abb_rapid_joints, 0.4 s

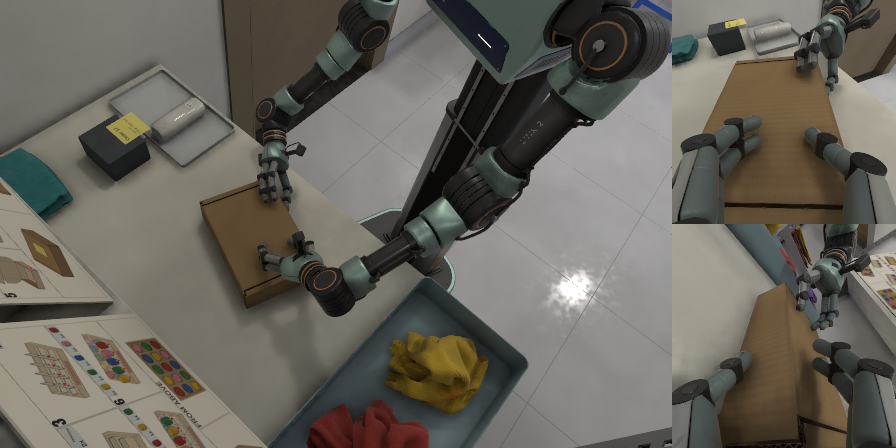R joints 6 4 42 98 -68 -101, 433 -70 62, 37 90 -23, 52 0 85, 66, tips 0 -44 145, 12 39 147, -12 39 147. L joints 17 1 52 59 -76 -24, 493 60 94, 6 -81 -58, -99 2 -14, 47, tips 0 32 145, 12 -32 146, -12 -33 147. Torso joints 912. Base. Camera 738 513 1080, -34 -39 -86, -87 48 12
T_ROB_R: MoveAbsJ [6.3,4.3,41.7,97.8,-68.0,-101.0], vmax, fine, tool0;
T_ROB_R: g_MoveTo 65.7;
T_ROB_R: Set_thumb [0.0,-43.7,145.2];
T_ROB_R: Set_index [11.5,39.2,146.6];
T_ROB_R: Set_middle [-11.5,39.0,146.8];
T_ROB_L: MoveAbsJ [17.5,1.4,52.3,58.6,-75.8,-24.4], vmax, fine, tool0;
T_ROB_L: g_MoveTo 46.8;
T_ROB_L: Set_thumb [0.0,31.6,145.4];
T_ROB_L: Set_index [11.5,-32.0,146.2];
T_ROB_L: Set_middle [-11.5,-32.6,146.7];
Set_torso [912.0];
Set_base [0.0,0.0,0.0];

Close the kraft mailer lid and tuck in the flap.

T_ROB_R: MoveAbsJ [8.1,4.2,39.3,98.4,-68.2,-102.7], vmax, fine, tool0;
T_ROB_R: g_MoveTo 49.0;
T_ROB_R: Set_thumb [0.0,-33.8,145.4];
T_ROB_R: Set_index [11.5,39.6,146.6];
T_ROB_R: Set_middle [-11.5,39.3,146.8];
T_ROB_L: MoveAbsJ [17.4,1.1,50.1,58.0,-73.6,-26.5], vmax, fine, tool0;
T_ROB_L: g_MoveTo 53.1;
T_ROB_L: Set_thumb [0.0,39.8,147.4];
T_ROB_L: Set_index [11.5,-31.9,146.1];
T_ROB_L: Set_middle [-11.5,-30.5,146.6];
Set_torso [910.9];
Set_base [0.0,-0.1,0.0];
